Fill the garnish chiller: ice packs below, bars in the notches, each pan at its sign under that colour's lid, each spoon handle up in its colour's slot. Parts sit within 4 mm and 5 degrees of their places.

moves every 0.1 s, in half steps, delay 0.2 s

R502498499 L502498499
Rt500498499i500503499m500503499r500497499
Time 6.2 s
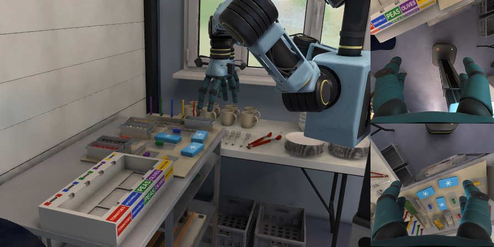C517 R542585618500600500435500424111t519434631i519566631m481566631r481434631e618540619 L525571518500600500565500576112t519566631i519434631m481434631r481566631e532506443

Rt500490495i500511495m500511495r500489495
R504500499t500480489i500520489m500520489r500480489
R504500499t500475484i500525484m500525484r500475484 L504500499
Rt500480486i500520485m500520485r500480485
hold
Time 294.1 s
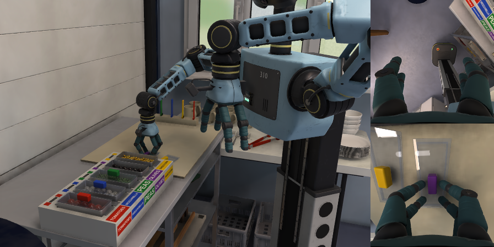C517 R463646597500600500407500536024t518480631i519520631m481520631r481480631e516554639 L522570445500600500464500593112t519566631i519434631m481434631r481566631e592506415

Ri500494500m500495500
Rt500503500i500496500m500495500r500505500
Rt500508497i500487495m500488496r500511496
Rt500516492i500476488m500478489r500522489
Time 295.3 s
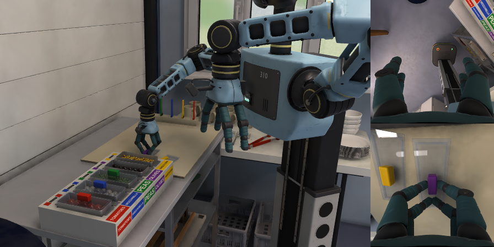C517 R463643597500600500407500535011t518487630i519514631m481506628r481494627e516553639 L522570445500600500464500593112t519566631i519434631m481434631r481566631e592506415

hold
hold
R502474499500502500500
R502446492500506500500
R499414477500516500500
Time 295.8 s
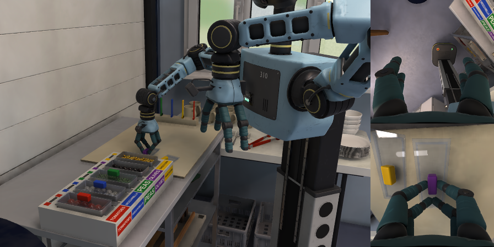C517 R463642597500600500407500536011t518487630i519514631m481506628r481494627e516553639 L522570445500600500464500593112t519566631i519434631m481434631r481566631e592506415

R497396459500526500500
R496398443500538500500
R494412432500546500500
R494432425500550500500
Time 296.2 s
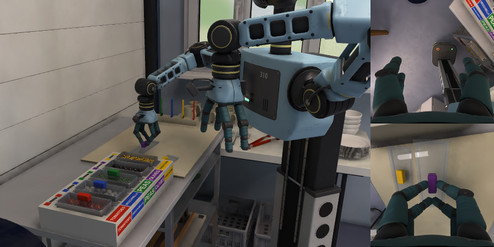C517 R462630593500600500410500544011t518487630i519514631m481506628r481494627e518550640 L522570445500600500464500593112t519566631i519434631m481434631r481566631e592506415

R493446423500552500500
R493460423500552500500
R493468423500554500500
R493476423500554500500
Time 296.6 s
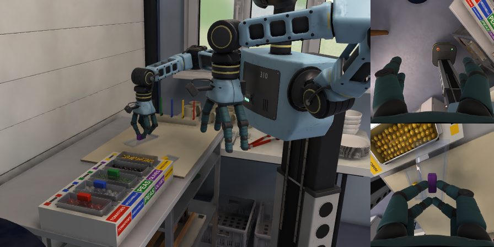C517 R461619581500600500425500566011t518487630i519514631m481506628r481494627e514553638 L522571445500600500464500593112t519566631i519434631m481434631r481566631e592506415

R493480423500554500500e447536458
R493486423500552500500
R495488422500552500500
R495492422500552500500
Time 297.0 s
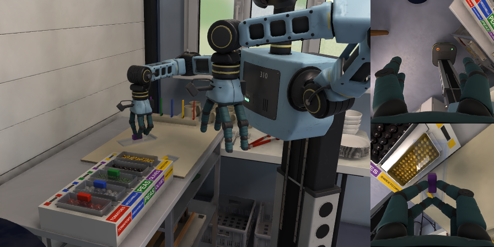C517 R459615569500600500448500585011t518487630i519514631m481506628r481494627e505560632 L522570445500600500464500593112t519566631i519434631m481434631r481566631e592506415

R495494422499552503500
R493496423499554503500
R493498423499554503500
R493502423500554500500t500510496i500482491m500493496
